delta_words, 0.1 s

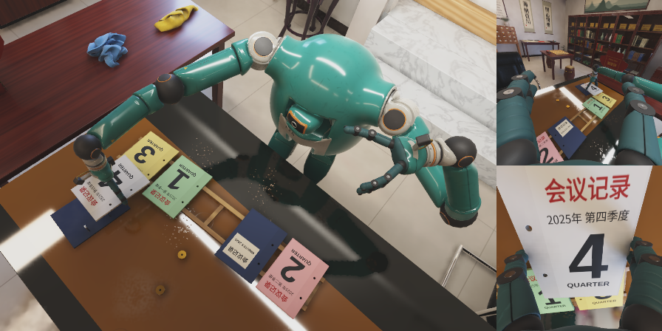R -372 1065 524, 1 100 0, -70 1 72, 126, tips 0 -84 140, 12 79 144, -12 79 143. L 301 623 398, -99 7 -9, -9 -6 99, 126, tips 0 75 145, 12 -74 147, -12 -74 147. Base. Camera 1904, 8 86 51, 100 -9 0

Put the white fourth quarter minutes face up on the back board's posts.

R left 1 tipleft 1t500519507i500481506m500488504 L right 0
